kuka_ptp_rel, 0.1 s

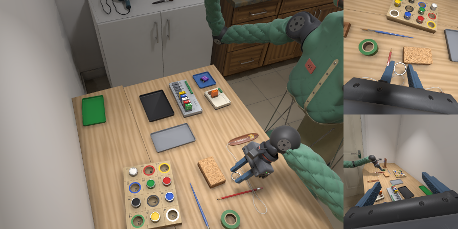R joints 34 51 23 124 -68 73 -33, 565 -404 1227, 49 87 -7, 81 -43 41, 110. L joints 46 60 -31 131 -124 93 47, 690 328 917, 61 -4 -79, -8 -100 0, 34. Torso joints 486. Camera 1027 702 1758, -18 -63 -75, -96 29 -1

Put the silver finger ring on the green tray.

L: PTP_REL {A1 0.53, A2 0.01, A3 0.22, A4 -0.15, A5 0.77, A6 0.19, A7 -0.57}
L: GRIP(28.1)
